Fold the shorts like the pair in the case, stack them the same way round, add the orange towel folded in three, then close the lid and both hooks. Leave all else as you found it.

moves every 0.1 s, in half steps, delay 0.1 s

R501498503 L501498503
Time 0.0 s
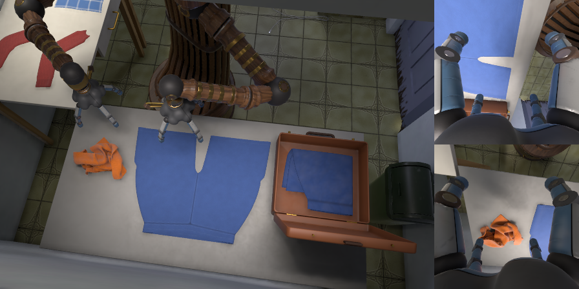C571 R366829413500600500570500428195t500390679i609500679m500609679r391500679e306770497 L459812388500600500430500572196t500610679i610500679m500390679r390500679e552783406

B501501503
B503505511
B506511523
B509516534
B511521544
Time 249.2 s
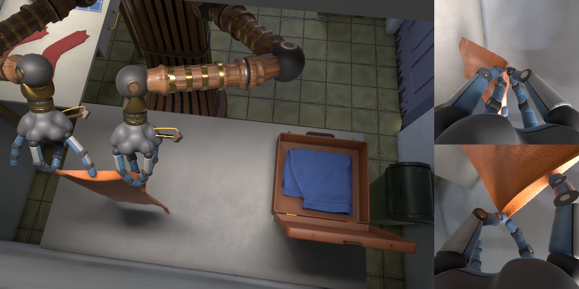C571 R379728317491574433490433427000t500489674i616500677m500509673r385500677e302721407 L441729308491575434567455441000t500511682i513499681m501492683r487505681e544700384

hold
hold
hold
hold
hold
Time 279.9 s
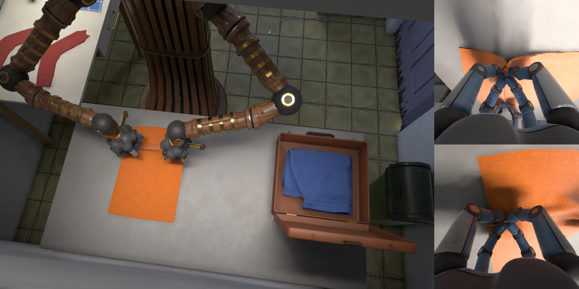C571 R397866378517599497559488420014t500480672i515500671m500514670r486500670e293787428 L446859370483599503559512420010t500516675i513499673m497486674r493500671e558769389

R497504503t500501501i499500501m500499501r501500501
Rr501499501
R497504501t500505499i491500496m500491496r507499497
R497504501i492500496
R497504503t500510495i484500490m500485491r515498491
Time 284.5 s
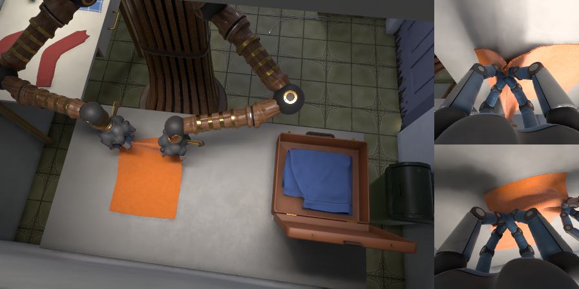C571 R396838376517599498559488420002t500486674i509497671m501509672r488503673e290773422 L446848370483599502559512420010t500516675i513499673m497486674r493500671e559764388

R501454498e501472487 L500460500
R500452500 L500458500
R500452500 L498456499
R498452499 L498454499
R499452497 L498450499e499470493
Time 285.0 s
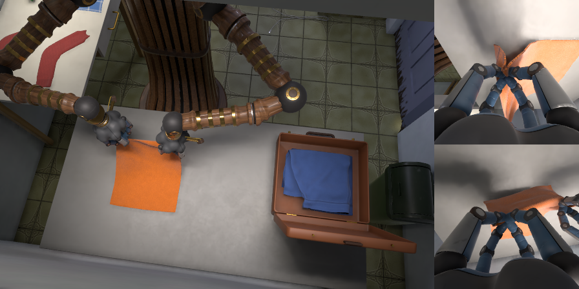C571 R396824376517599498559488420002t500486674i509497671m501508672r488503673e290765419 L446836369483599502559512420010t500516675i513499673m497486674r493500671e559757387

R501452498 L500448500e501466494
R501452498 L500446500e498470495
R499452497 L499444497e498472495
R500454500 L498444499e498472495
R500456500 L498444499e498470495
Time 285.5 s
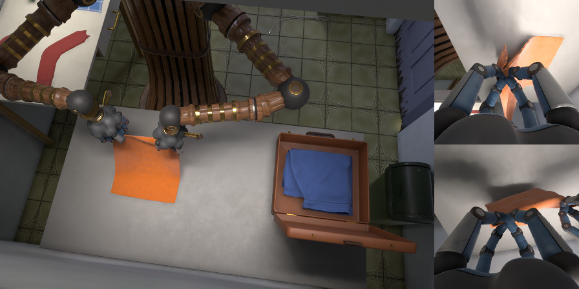C571 R396811374517599498559488420002t500486674i509497671m501508672r488503673e290757417 L446822368483599502559512420010t500516675i513499673m497486674r493500671e560748386

R499454497 L499444497e500468496
R499456497e504474491 L499444497e497470497
R499456497e500470496 L498442499e498472495
R500460500e499484497 L498444499e497470497
R500464500e502484494 L500450500e496474498
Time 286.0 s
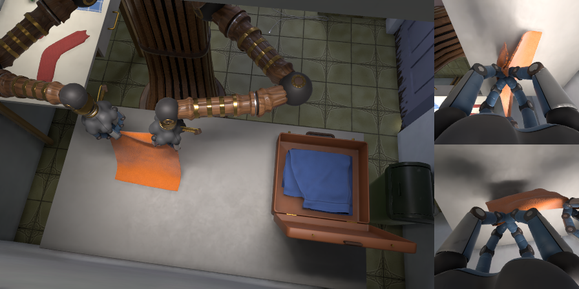C571 R396799373517599498559488420002t500486674i509497671m501508672r488503673e291751415 L445806367483599502559512420010t500516675i513499673m497486674r493500671e559738386

R499464497e503476493 L499448497e497476497
R501464498 L499450497e493474497
R500468500 L498452499
R500470500 L498454499
R500472500 L500458500
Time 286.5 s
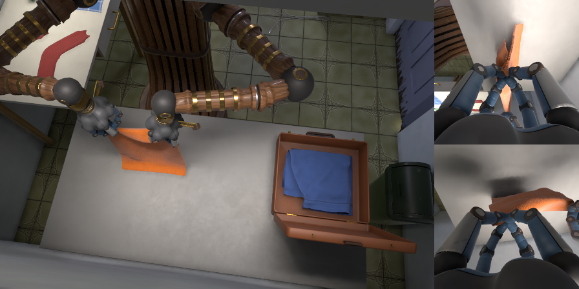C571 R396791373517599498559488420002t500486674i509497671m501508672r488503673e292746414 L445794366483599502559512420010t500516675i513499673m497486674r493500671e559732386

R499474502 L500464500
R499478502e503484497 L500468500
R500482500e501486498 L499472502
R500486500 L499480502
R499494502
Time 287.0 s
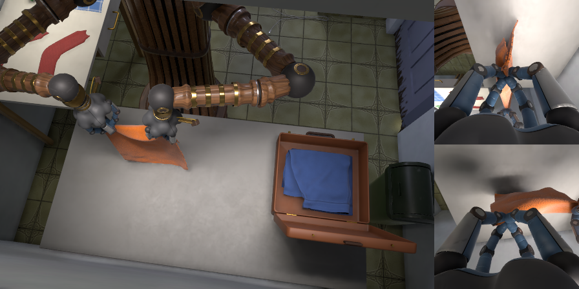C571 R396784372517599498559488420002t500486674i509497671m501508672r488503673e292742413 L445784366483599502559512420010t500516675i513499673m497486674r493500671e558727386

hold
L499498502
hold
hold
hold
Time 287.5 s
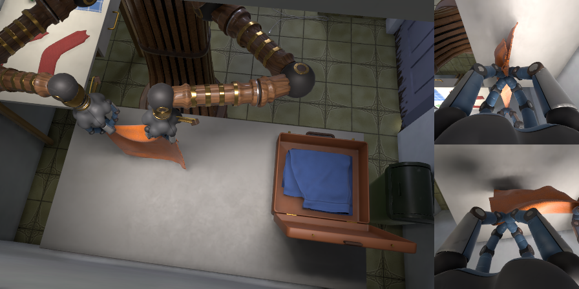C571 R396784372517599498559489420002t500486674i509497671m501508672r488503673e292741413 L445783366483599503559512420010t500516675i513499673m497486674r493500671e558727386

hold
hold
hold
hold
hold
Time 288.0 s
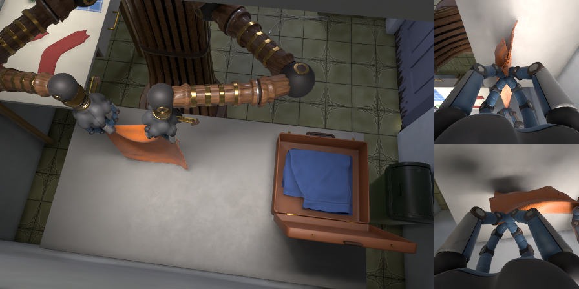C571 R396784372517599498559489420002t500486674i509497671m501508672r488503673e292741413 L445783366483599503559512420010t500516675i513499673m497486674r493500671e558727386

hold
hold
hold
hold
hold
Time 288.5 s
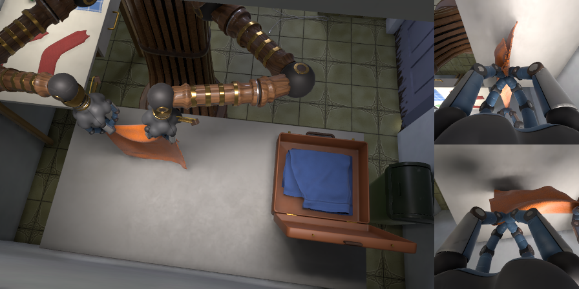C571 R396784372517599498559489420002t500486674i509497671m501508672r488503673e292741413 L445783366483599503559512420010t500516675i513499673m497486674r493500671e558727386

hold
hold
hold
hold
hold
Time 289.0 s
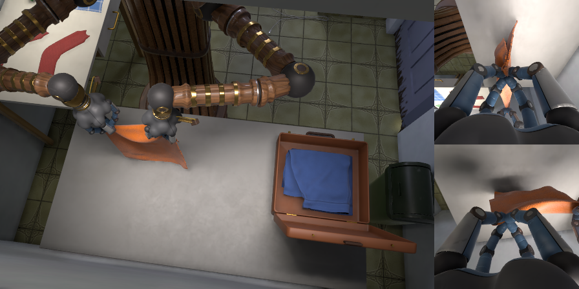C571 R396784372517599498559489420002t500486674i509497671m501508672r488503673e292741413 L445783366483599503559512420010t500516675i513499673m497486674r493500671e558727386

hold
hold
hold
hold
hold
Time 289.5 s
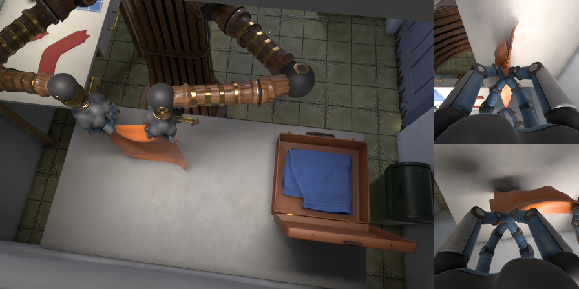C571 R396784372517599498559489420002t500486674i509497671m501508672r488503673e292741413 L445783366483599503559512420010t500516675i513499673m497486674r493500671e558727386

hold
hold
hold
hold
hold
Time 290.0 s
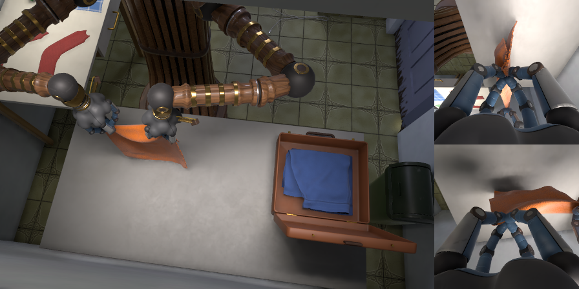C571 R396784372517599498559489420002t500486674i509497671m501508672r488503673e292741413 L445783366483599503559512420010t500516675i513499673m497486674r493500671e558727386

hold
hold
R500492504498500499500 L502492505497500501500
R501484507496500500500 L504484506
R504476511496500500500 L508476508496500500500
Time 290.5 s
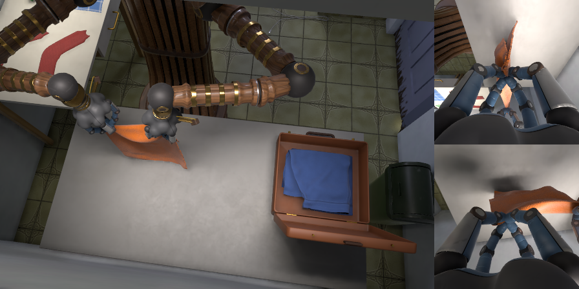C571 R396783372517599498559488420002t500486674i509497671m501508672r488503673e292741413 L445783366483599502559512420010t500516675i513499673m497486674r493500671e558727386

R506472511496500500500 L509472510496500500500
R508468512496500500500 L510468513495500502500e510478513
R508466512493500501500 L511466511493500501500e512478514
R507464514493500501500 L512462512493498501500e512482514
R509462515494500499500 L512462514493498501500e512484514
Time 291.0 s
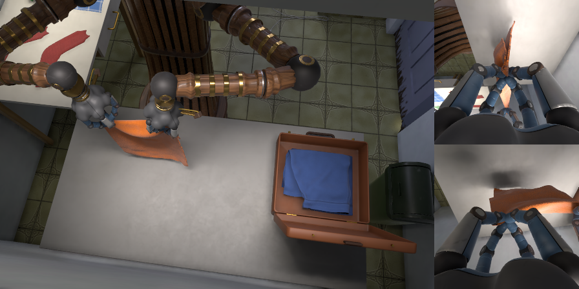C571 R398775374516598493559484421002t500486674i509497671m501508672r488503673e293736413 L448775368482598497559508420010t500516675i513499673m497487674r493500671e561722389

R510462513494502499500 L511462511493500501500e510484513
R507464514493502501500r522497485 L511464511496500500500e510482513
R505468513493500501500 L511468511496500500500e508484512
R506472511496500500500 L509472510496500500500
R505476509496500498500 L508476508496500500500
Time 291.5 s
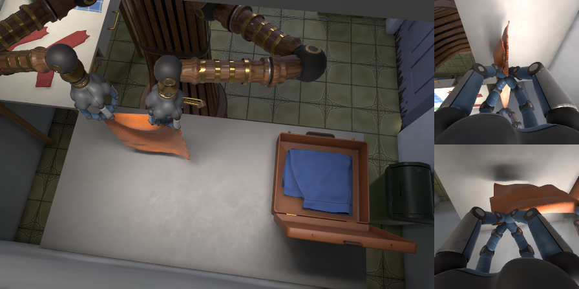C571 R400765377515598485559479422002t500486674i509497671m501508672r488504673e294728413 L451765370481598490560504420010t500516675i513499673m497487674r493500671e565716395

R504482506 L504482506
R500490504497500501500 L500490504497500501500
hold
L500498504500500500500
hold
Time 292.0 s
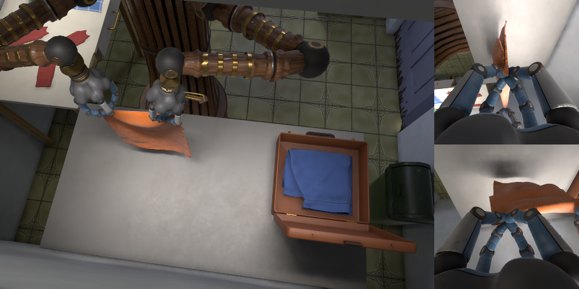C571 R401762378515597483559478422002t500486674i509497671m501508672r488504673e294726412 L452762371480597488560502420010t500516675i513499673m497487674r493500671e566715396

hold
hold
R498498504
L498498504
R498498504
